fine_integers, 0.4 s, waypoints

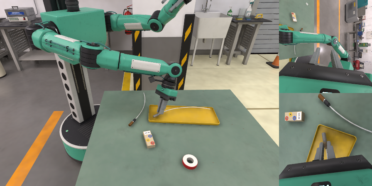R 755 -56 832, 2 -44 -90, -89 40 -21, 11. L 679 67 1282, -28 -76 -59, -62 -32 71, 34. Camera 1102 -624 1366, -54 64 -55, 77 64 -1
75525,-5629,83181,15088,-24390,5766,1054,67887,6721,128203,20016,-9084,753,3374

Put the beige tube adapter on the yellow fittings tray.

75524,-5630,82981,15134,-24286,5860,2154,67904,6752,128185,20009,-9088,790,3374
